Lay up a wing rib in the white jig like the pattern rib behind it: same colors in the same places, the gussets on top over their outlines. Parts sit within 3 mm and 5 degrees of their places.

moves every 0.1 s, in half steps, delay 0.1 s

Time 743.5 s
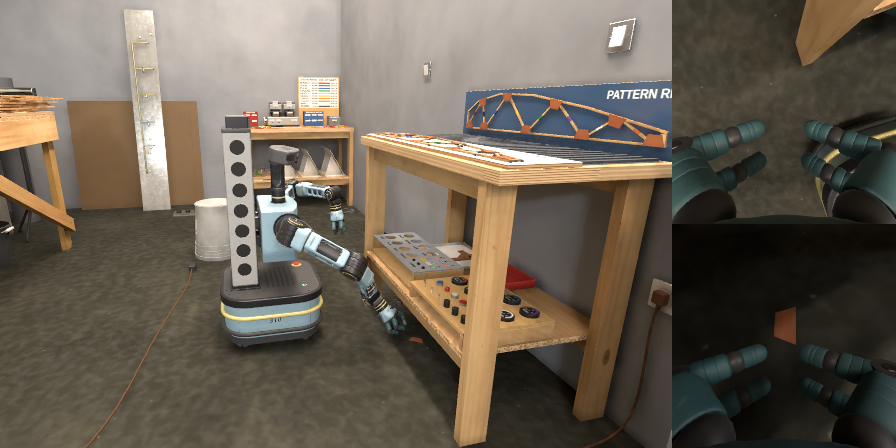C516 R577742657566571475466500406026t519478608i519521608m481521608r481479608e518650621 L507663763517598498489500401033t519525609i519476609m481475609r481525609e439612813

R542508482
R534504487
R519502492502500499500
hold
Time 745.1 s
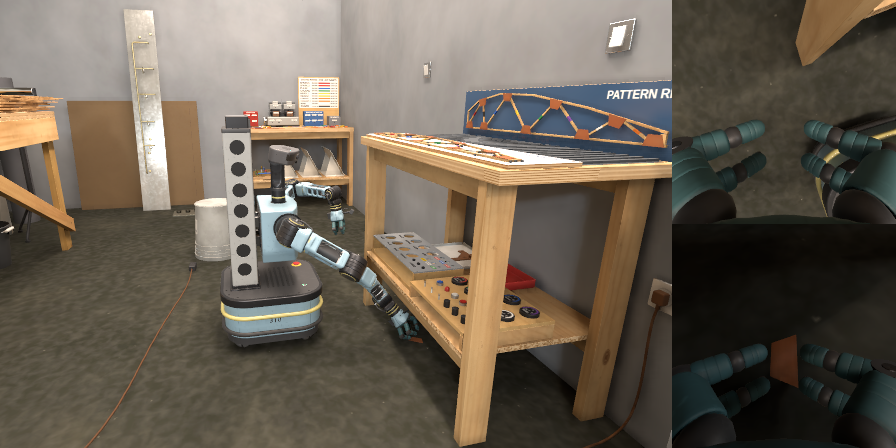C516 R589745653566571474463500407027t519478609i519522609m481522609r481478609e517652625 L507663763517598498489500401033t519525609i519476609m481475609r481525609e439612813

R525506491
R517506493
R510506497
hold
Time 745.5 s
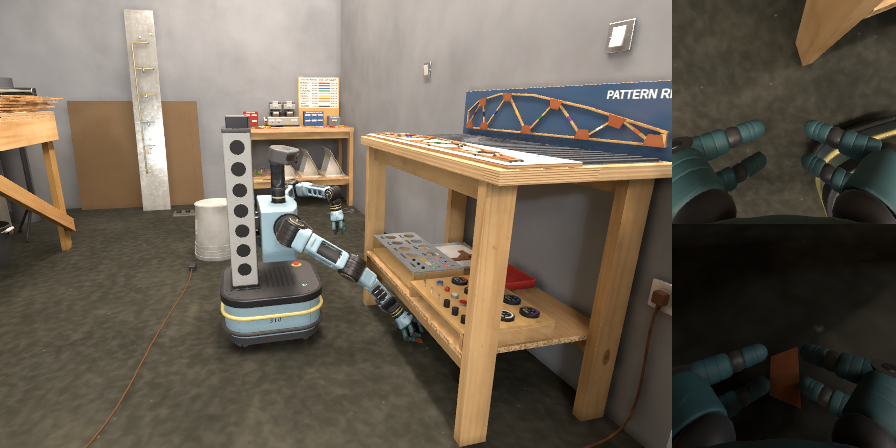C516 R593747651565571473462500407027t519478609i519522609m481522609r481478609e516654628 L507663763517598498489500401033t519525609i519476609m481475609r481525609e439612813

R502502499
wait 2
Rr500499501
hold
Rm500501501
hold
R499502498t500505500i500495500m500496501r500504501
R499506498
Rt500505500m500495500r500505500
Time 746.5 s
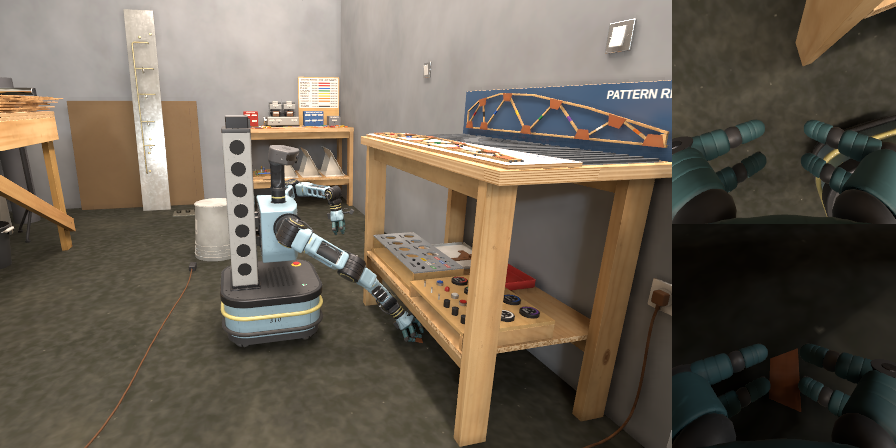C516 R593747651565571474463500407026t519479609i519521609m481522609r481479609e516655629 L507663763517598498489500401033t519525609i519476609m481475609r481525609e439612813

Rt500504500i500495500m500495500r500505500
Rt500503500m500495500r500505500
Rt500501500i500499500m500499500r500501500
Rt500501498i500498498m500497498r500503498
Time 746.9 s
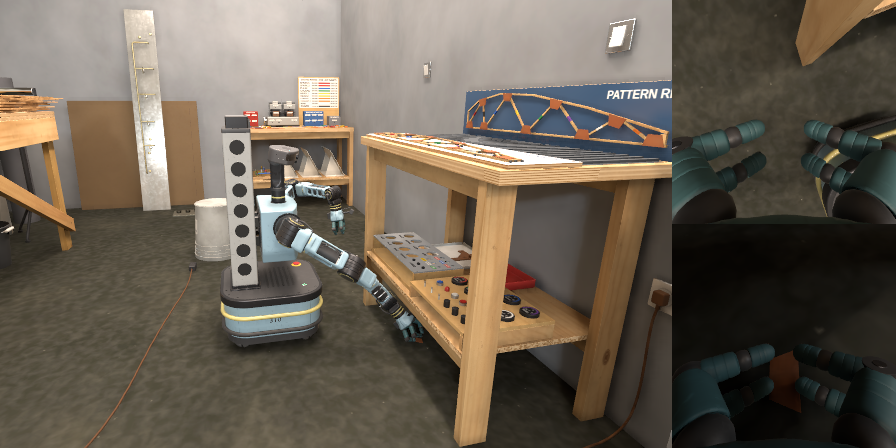C516 R593747651565571474462500407013t519485609i519515609m481518609r481482609e516655629 L507663763517598498489500401033t519525609i519476609m481475609r481525609e439612813

Rt500501498i500498498m500496497r500504497
Rt500502499i500497498m500495498r500505498
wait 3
R497508499499500498500t500501500i500499500m500494498r500506498
R497510499t500502499i500497499m500492497r500508497
Rm500492496r500508496
R496508500
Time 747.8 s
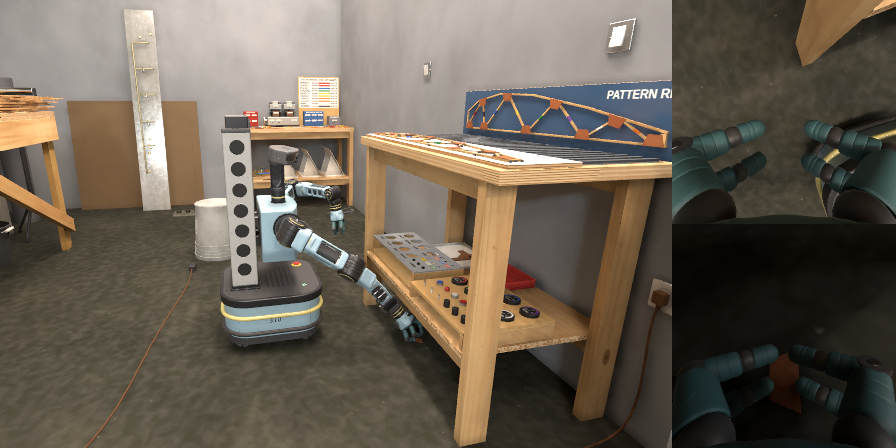C516 R593747651566571473462500407007t519488608i519511607m481518608r481482608e516655629 L507663763517598498489500401033t519525609i519476609m481475609r481525609e439612813

R496506500i500499499
R496504500
R494500501
R488498504
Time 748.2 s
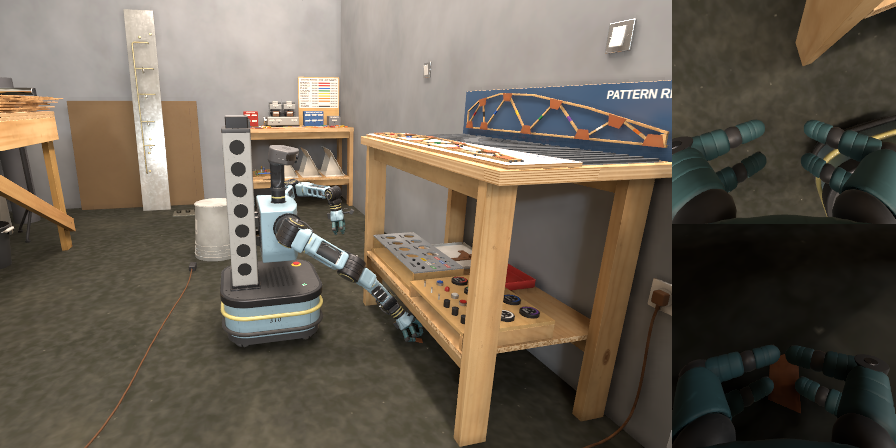C516 R593747651566571473462500407004t519489607i519509605m481518608r481482609e516655629 L507663763517598498489500401033t519525609i519476609m481475609r481525609e439612813

R478496510
R465494514
R442494522
R421494531
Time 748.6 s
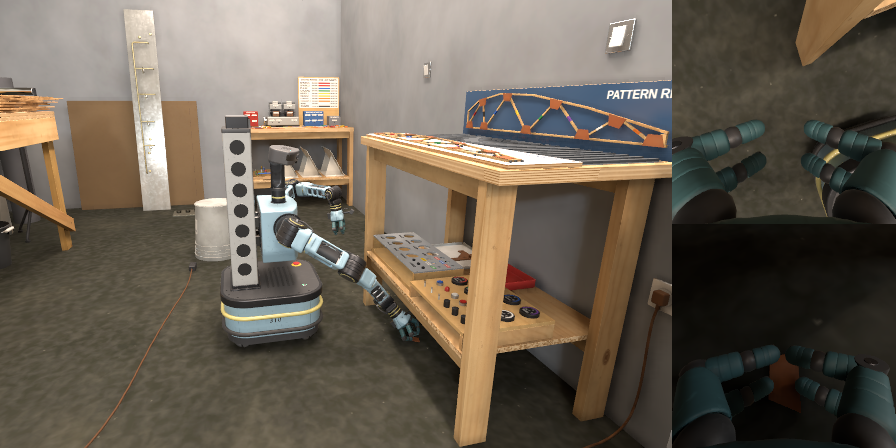C516 R589746652566570473462500407004t519489607i519509605m481518609r481482609e516654627 L507663763517598498489500401033t519525609i519476609m481475609r481525609e439612813

R404494537
R396494542
R392496544
R392496544e497506506
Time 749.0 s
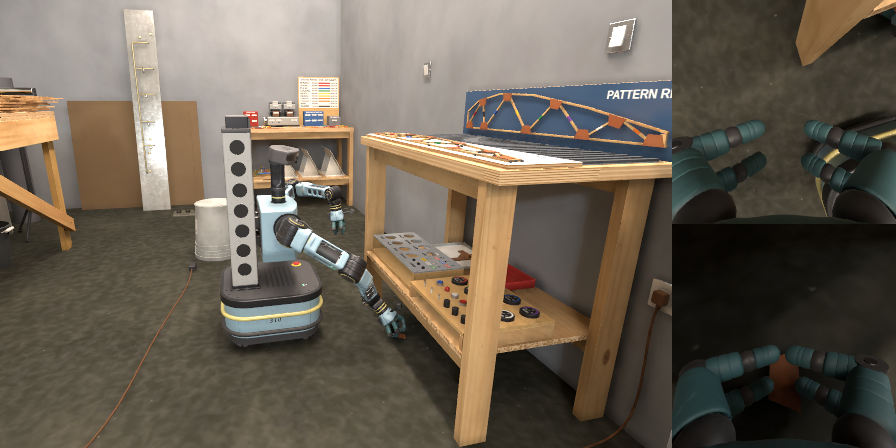C516 R573745659566570474463500407004t519489607i519509605m481518609r481482609e516653623 L507663763517598498489500401033t519525609i519476609m481475609r481525609e439612813

R398496543e498508513
R409498537
R429500529
R451500519
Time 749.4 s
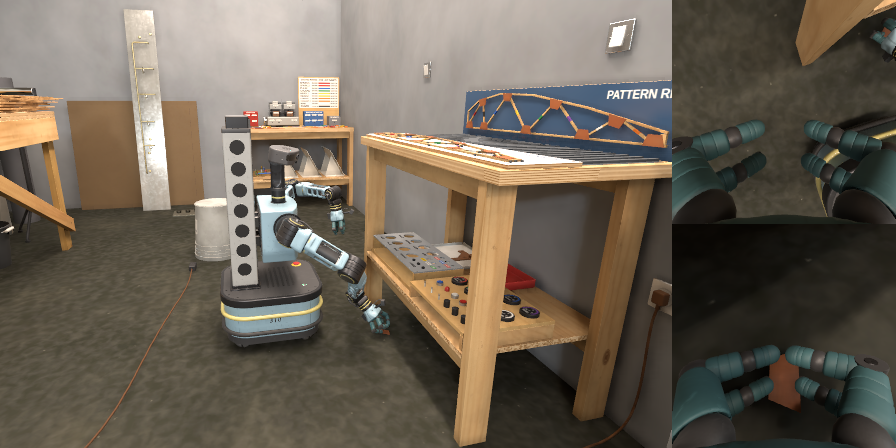C516 R557745665566570474463500407004t519489607i519509605m481518609r481482609e516654624 L507663763517598498489500401033t519525609i519476609m481475609r481525609e439612813

R473498510
hold
R496498502
R498500501
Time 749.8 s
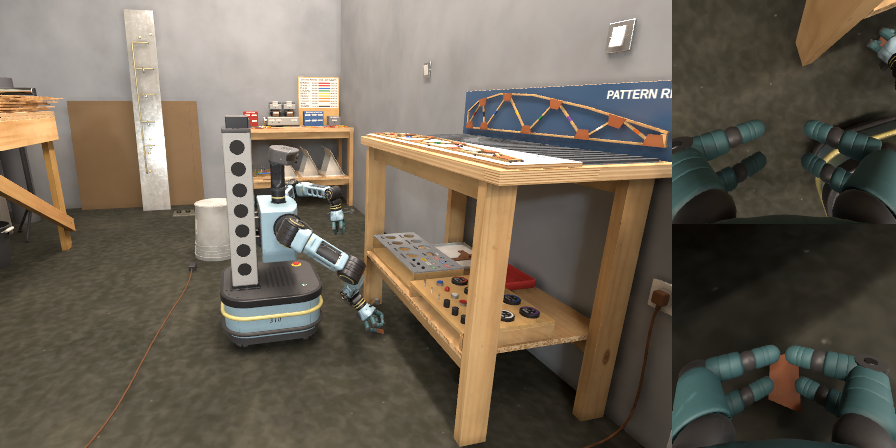C516 R552745667566570473462500407004t519489607i519509605m481518609r481482609e515655625 L507663763517598498489500401033t519525609i519476609m481475609r481525609e439612813

hold
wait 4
R496494500500502500500
R489486501500504500500 L497498499
R478472501500510500500 L495498498
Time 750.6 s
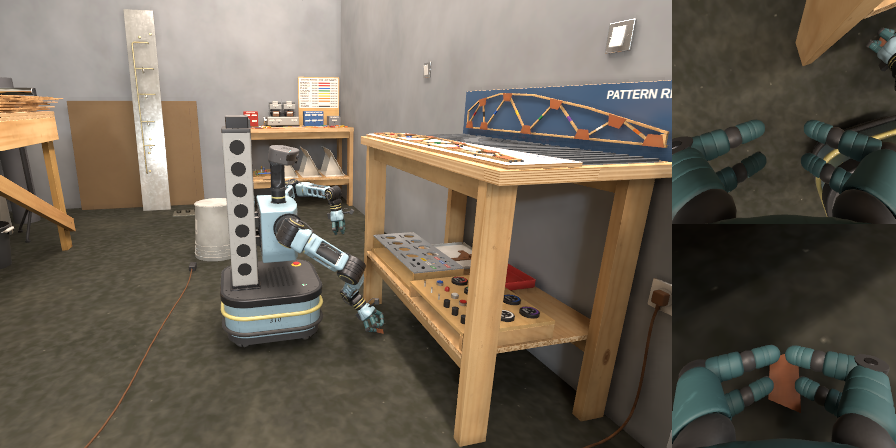C516 R552745667566570473462500408004t519489607i519509605m481518609r481482609e515655625 L507663763517598498489500401033t519525609i519476609m481475609r481525609e439612813

R467460502500514500500 L493498499
R455446501500520500500e509484500 L490500498
R446436501500524500500e515474508 L488500499
R440424503500528500500e521462518 L486500499
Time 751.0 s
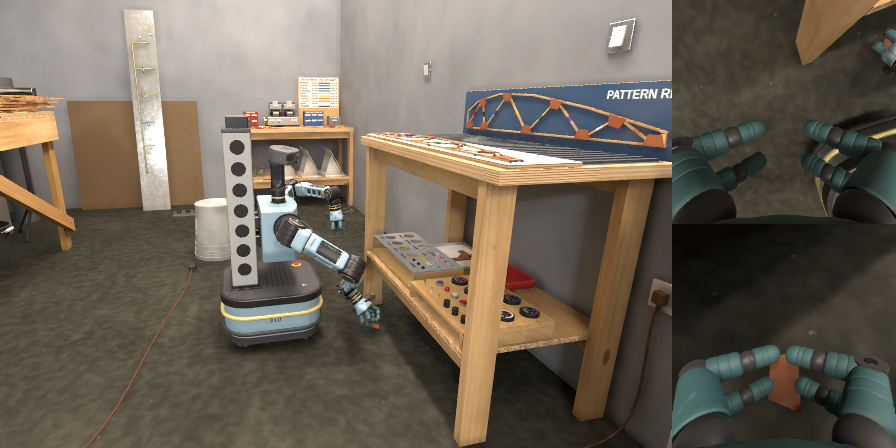C516 R546738668563571468455500411004t519489607i519509605m481518609r481482609e516654624 L505663763517598498489500401033t519525609i519476609m481475609r481525609e438613813

R437414504500532500500e523456526 L484498500
R436404507498536501500e526444536 L484498500
R434398508498538501500e526436545 L483498498
R437392509497540499500e526426552 L483498498
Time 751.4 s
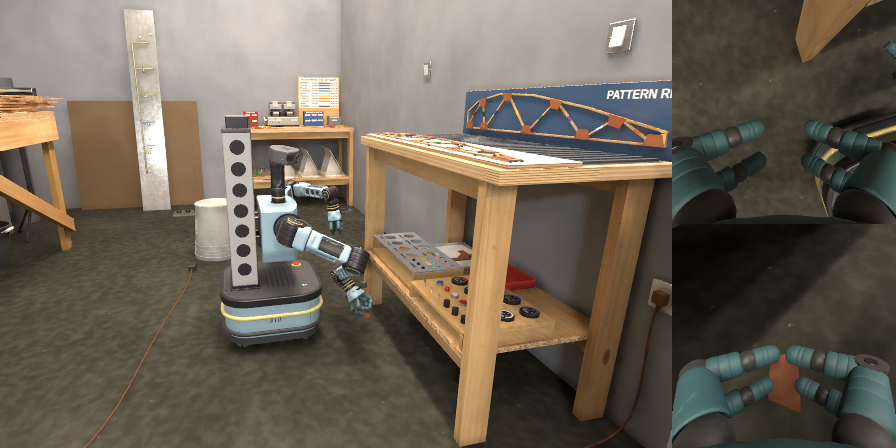C516 R535723668556571458440501420004t519489607i519509605m481518609r481482609e520646627 L503663763517598498489500401033t519525609i519476609m481475609r481525609e436613813

R439390512497542499500e522420554 L481498499
R444386514498542501500e518410554 L481498499
R448386514498544501500e511402555 L481500499
R456388515496542502500e506394554 L481500499
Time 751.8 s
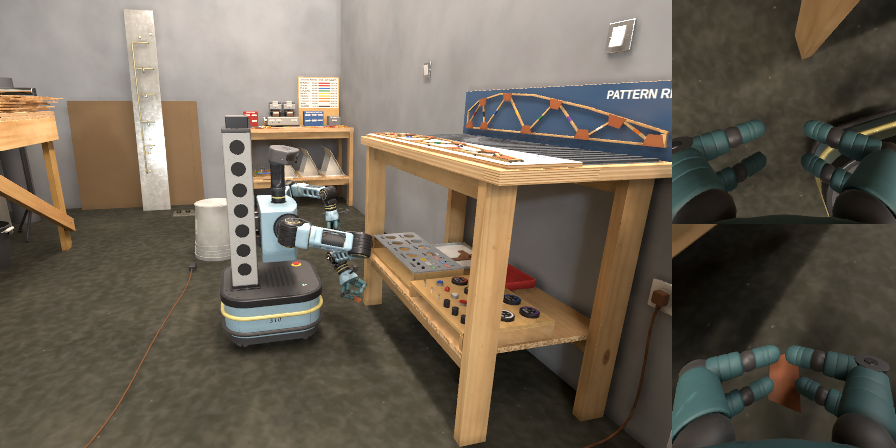C516 R525705670546571447423501436004t519489607i519509605m481518609r481482609e524633635 L500663762518598498489500401033t519525609i519476609m481475609r481525609e434614814

R459390517496542502500e497392549 L481500499
R466396518498540501500e490392544 L481498499
R472400520498538501500e485398535 L483498498
R478408518498534501500e478402532 L483498498
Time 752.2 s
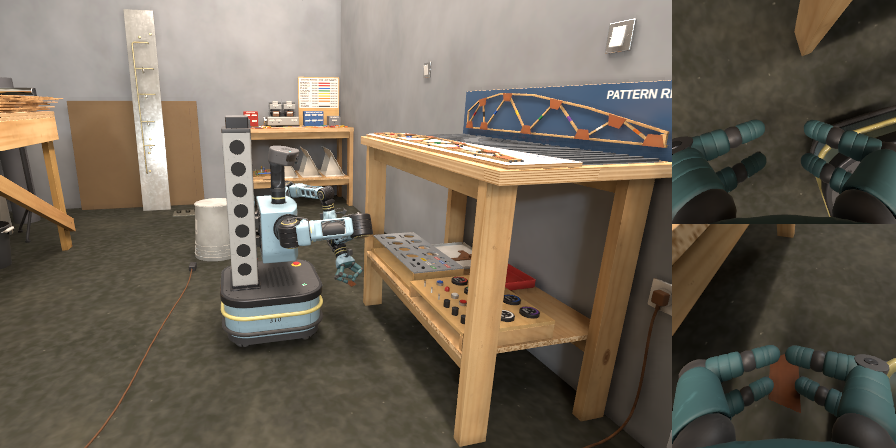C516 R519688673533571438411501454004t519489607i519509605m481518609r481482609e524616643 L497663762518598498489500401033t519525609i519476609m481475609r481525609e431615814

R483418518498532501500e476410527 L486500499
R486430516500528500500e474424523 L488500499
R490442515501524502500e474434519 L490498498
R492456511501516502500e478450514 L492498498
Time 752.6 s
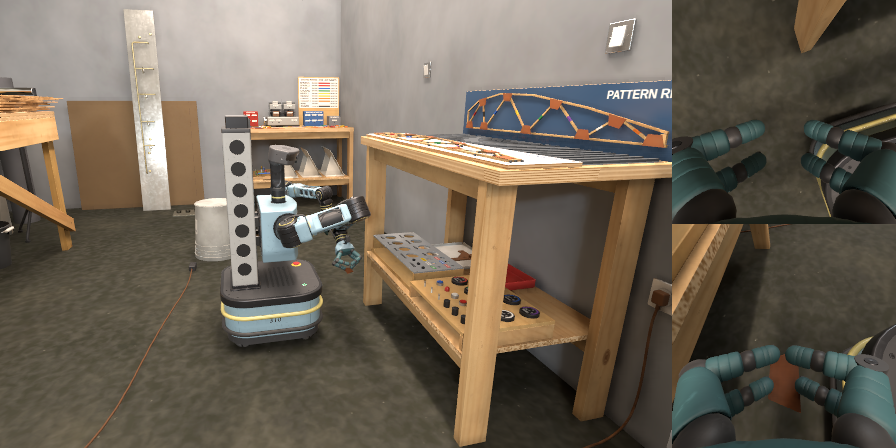C516 R516674676522571433405501470004t519489607i519509605m481518609r481482609e521600647 L495663762517598498489500401033t519525609i519476609m481475609r481525609e429615814

R495470507500512500500e483464511 L495498498
Re490480507
R500492500
hold
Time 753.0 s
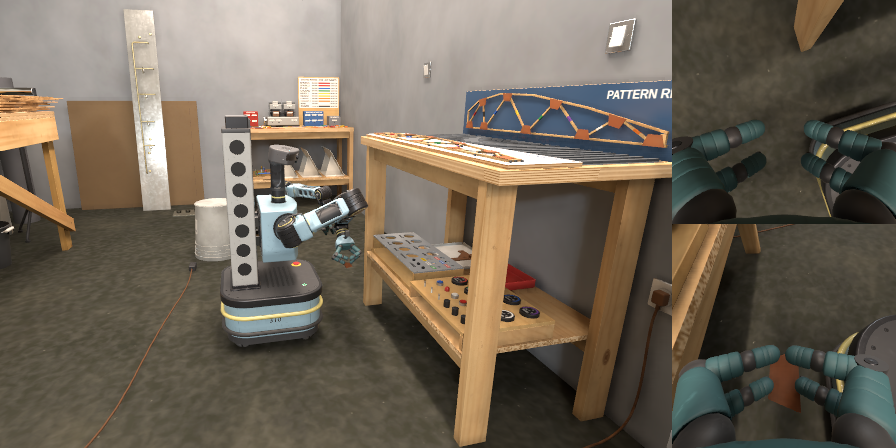C516 R515669677517571431403500477004t519489607i519509605m481518609r481482609e518593649 L494663762517598498489500401033t519525609i519476609m481475609r481525609e428615814

hold
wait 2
R498496501 L499496498
R497490499e500492500 L499490498e500492500
R499482498e500482500 L500480500e500484500
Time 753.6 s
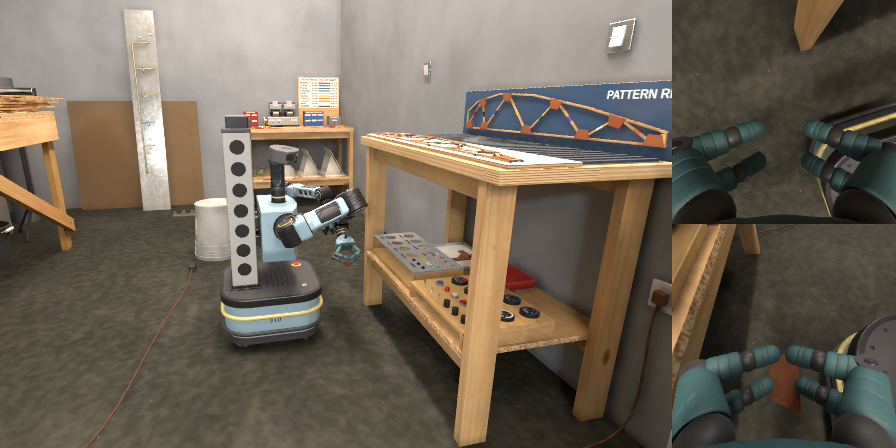C516 R515669677517571431403500477004t519489607i519509605m481518609r481482609e517593649 L494662762517598498489500401033t519525609i519476609m481475609r481525609e428615814

R499474498e500474500 L500472500e500474500
R500466500e500466500 L500464500e500466500
R500458500e500458500 L499456498e500458500
R500450500e500452500 L499450498e500450500
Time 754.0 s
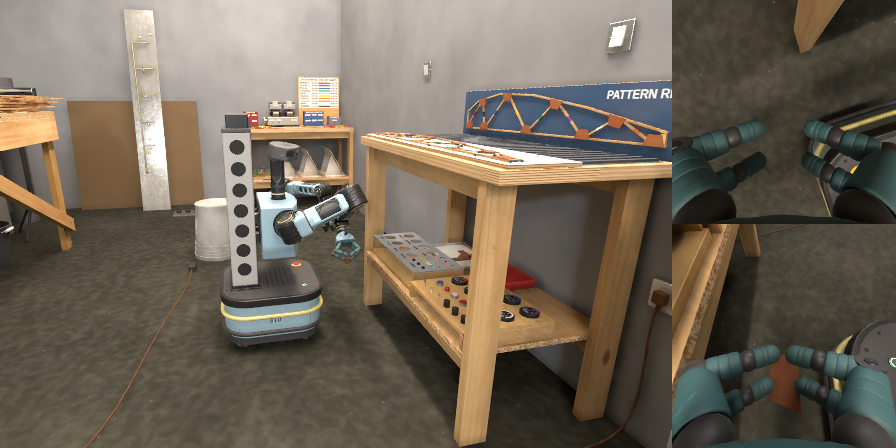C516 R515664677517571431403500477004t519489607i519509605m481518609r481482609e517589649 L494658762517598498489500401033t519525609i519476609m481475609r481525609e428612814

R499442498e499446498 L499442498e500448500
R499438498e498444496 L499438498e500446500
R499442498e499446498 L500440500e500450500
R500444500e499448498 L500444500e500448500
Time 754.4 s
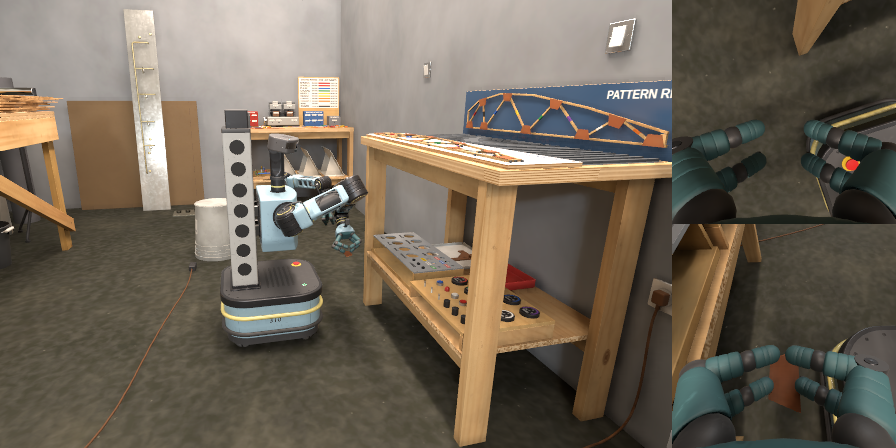C516 R515655677517571431403500477004t519489607i519509605m481518609r481482609e517580649 L494648762517598498488500401033t519525609i519476609m481475609r481525609e428603814

R500450500e500452500 L500450500e500452500
R500452500e500454500 L499452498e500452500
R499454498e503456501 L499454498e500454500
R499448498e502450499 L499448498e500450500
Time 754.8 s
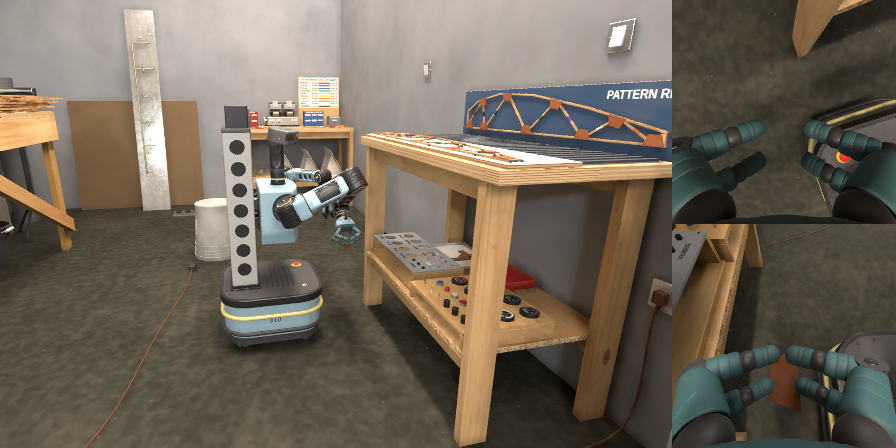C516 R515647677517571431403500477004t519489607i519509605m481518609r481482609e517572649 L494640762517598498489500401033t519525609i519476609m481475609r481525609e428595814

R499448498e500448500 L499448498e500448500
R499450498e500450500 L500448500e500450500
R499452498e500452500 L500450500e500452500
R500452500e500452500 L500450500e500452500
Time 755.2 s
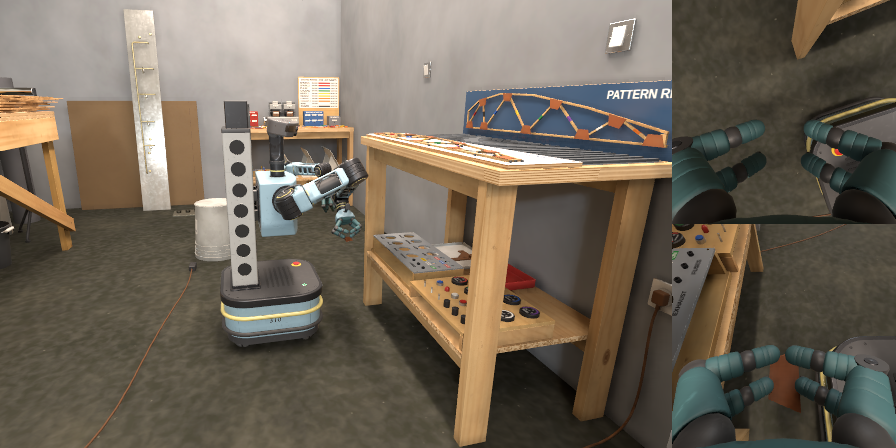C516 R515638677517571431403500477004t519489607i519509605m481518609r481482609e517564649 L494632762517598498489500401033t519525609i519476609m481475609r481525609e428587814

R500450500e500452500 L497450499e500452500
R500448500e500450500 L499448498e500452500
R499448498e502450499 L499448498e500450500
R499448498e500448500 L499448498e500448500
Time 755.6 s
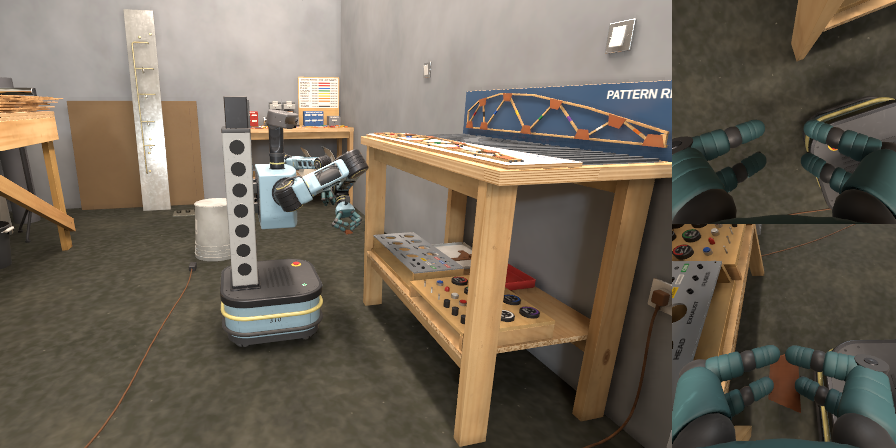C516 R515630677517571431403500477004t519489607i519509605m481518609r481482609e517555649 L494623762517598498489500401033t519525609i519476609m481475609r481525609e428579814

R499450498e500450500 L499448498e500448500
R499452498e501452502 L499450498e500450500
R499448498e500450500 L499448498e500448500
R499450498e500450500 L499450498e500450500
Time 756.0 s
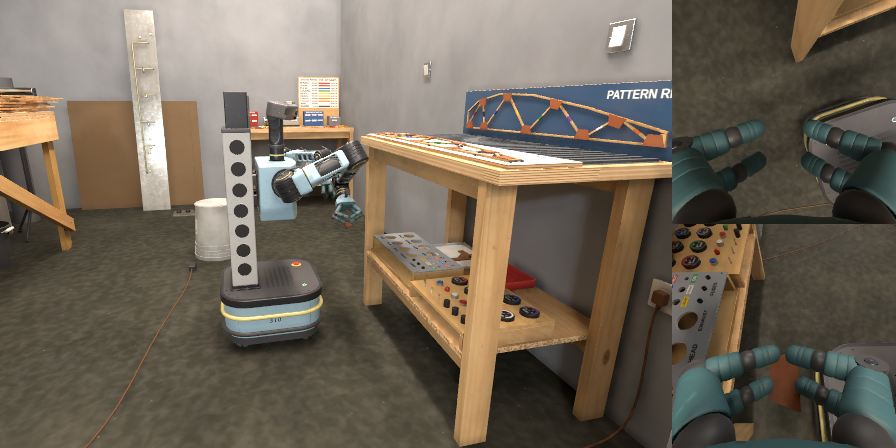C516 R515622677517571431403500477004t519489607i519509605m481518609r481482609e517547649 L494615762517598498489500401033t519525609i519476609m481475609r481525609e428570814

R499450498e500450500 L499448498e500452500
R499450498e500452500 L499448498e500452500
R500452500e501454502 L500450500e500452500
R500452500e501452502 L500452500e500452500
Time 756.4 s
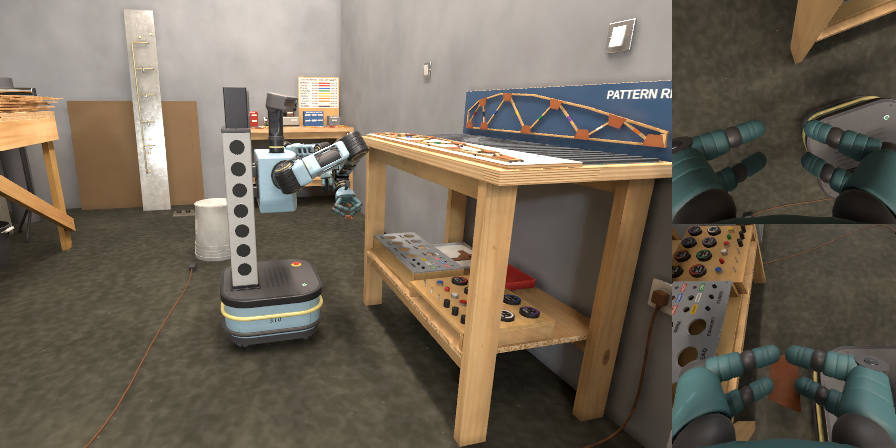C516 R515613677517571431403500477004t519489607i519509605m481518609r481482609e517539648 L494607762517598498489500401033t519525609i519476609m481475609r481525609e428562814

R499450498e501450502 L499452498e500450500
R499446498e500448500 L499446498e500448500
R499446498e500448500 L499446498e500448500
R499448498e500450500 L499446498e500448500
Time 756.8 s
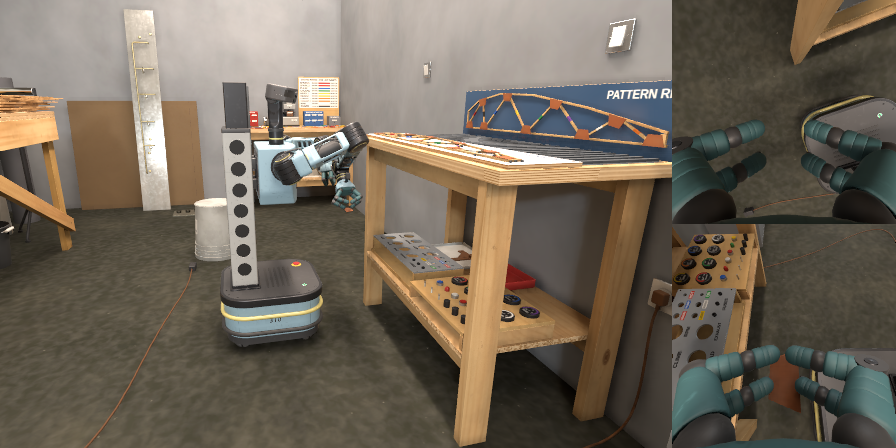C516 R515605677517571431403500477004t519489607i519509605m481518609r481482609e517530649 L494598762517598498489500401033t519525609i519476609m481475609r481525609e428554814

R499450498e500452500 L499450498e500450500
R499452498e500454500 L499452498e500452500
R499454498e500454500 L499452498e500454500
R499454498e501454502 L499452498e500454500
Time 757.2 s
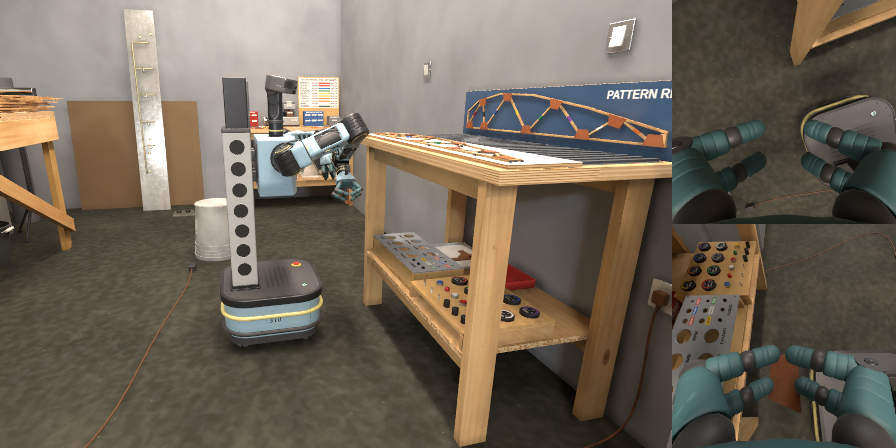C516 R515597677517571431403500477004t519489607i519509605m481518609r481482609e517522648 L494590762517598498489500401033t519525609i519476609m481475609r481525609e428545814

R499450498e501452502 L499448498e500450500
R499448498e501450502 L499448498e500450500
R499446498e500448500 L499446498e500448500
R499450498e500450500 L499450498e500450500
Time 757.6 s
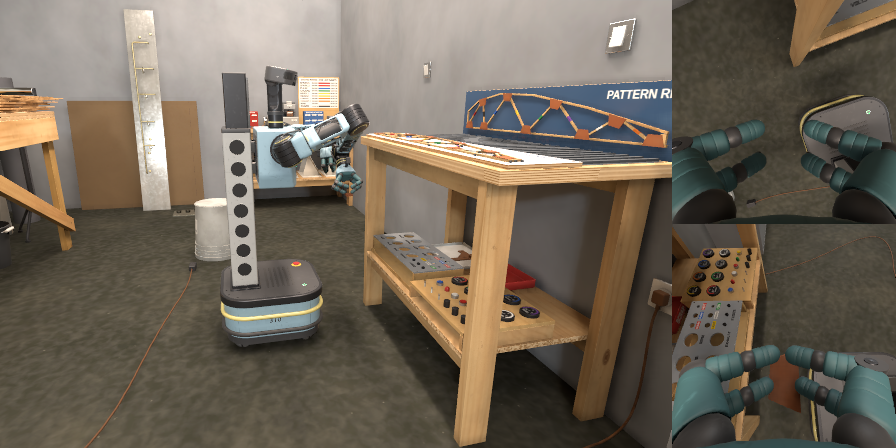C516 R515589677517571431403500477004t519489607i519509605m481518609r481482609e517514649 L494582762517598498489500401033t519525609i519476609m481475609r481525609e428537814

R499450498e500452500 L499450498e500450500
R499452498e501454502 L499452498e500452500
R499450498e501452502 L499448498e500450500
R499448498e501450502 L499448498e500450500
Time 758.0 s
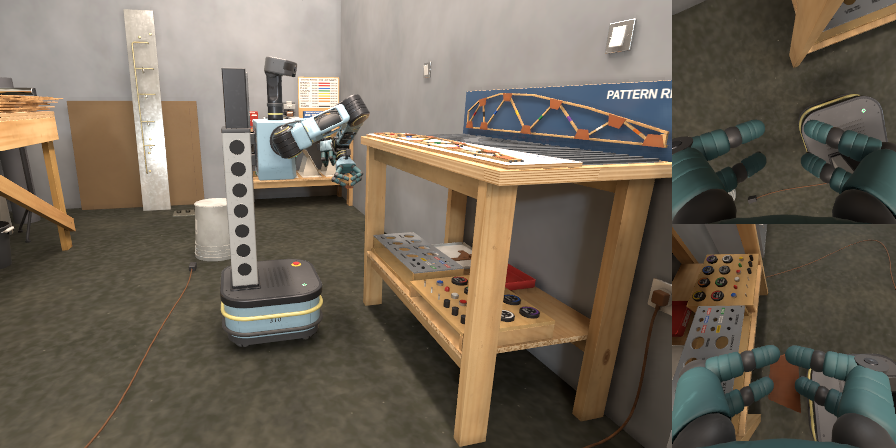C516 R515580677517571431403500477004t519489607i519509605m481518609r481482609e517506648 L494574762517598498488500401033t519525609i519476609m481475609r481525609e428529814

R499450498e501450502 L499450498e500448500
R499456498e502452504 L499454498e500450500
R499464498e502458504 L499462498e500454500
R499472498e502468504 L499470498e500464500
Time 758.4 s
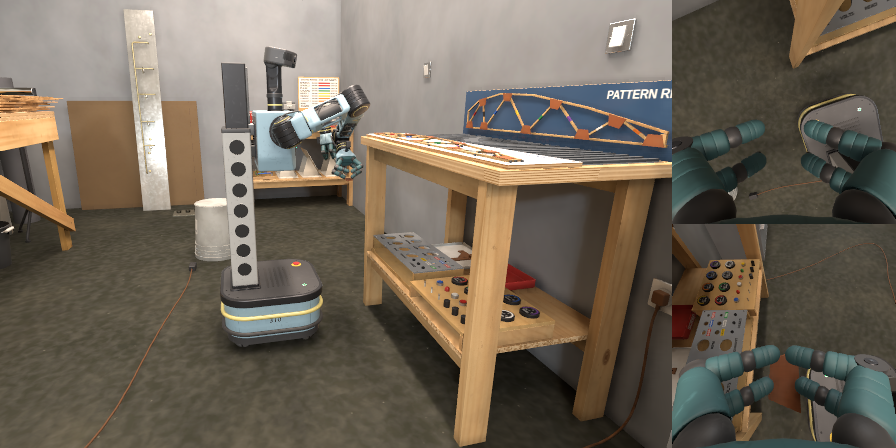C516 R515573677517571431403500477004t519489607i519509605m481518609r481482609e517497649 L494566762517598498489500401033t519525609i519476609m481475609r481525609e428520814

R499480498e501478502 L499480498e500476500
hold
hold
R497496499 L497496499
